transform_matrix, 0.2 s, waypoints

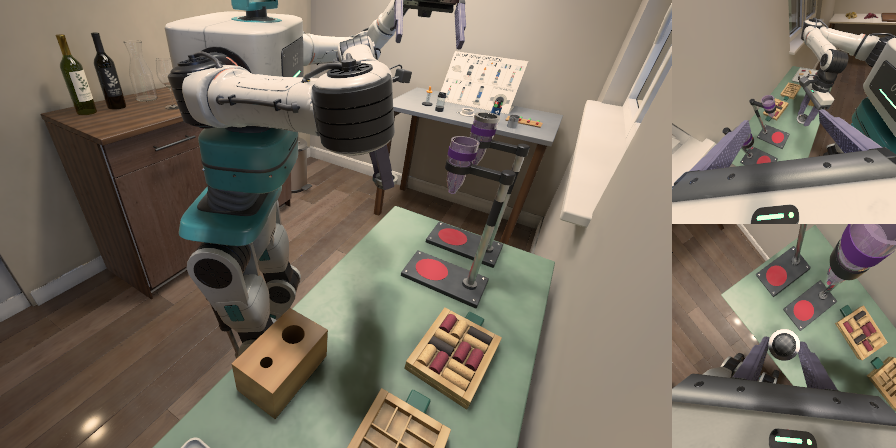R 364 -86 1027, 30 10 -95, 30 -95 0, 55. L 435 109 1284, 4 -83 -55, -100 -8 4, 128. Base. Camera 329 -816 1390, -7 82 -57, 99 12 5
right matrix: 0.904 0.305 0.299 0.364 0.289 -0.953 0.096 -0.086 0.314 0.000 -0.949 1.027; gripper: 0.055
left matrix: 0.079 -0.996 0.042 0.435 -0.551 -0.079 -0.831 0.109 0.831 0.042 -0.555 1.284; gripper: 0.128
base: 0.000 0.000 0.000

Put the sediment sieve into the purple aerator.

right matrix: 0.914 0.271 0.302 0.380 0.257 -0.963 0.085 -0.086 0.314 0.000 -0.949 1.080; gripper: 0.049
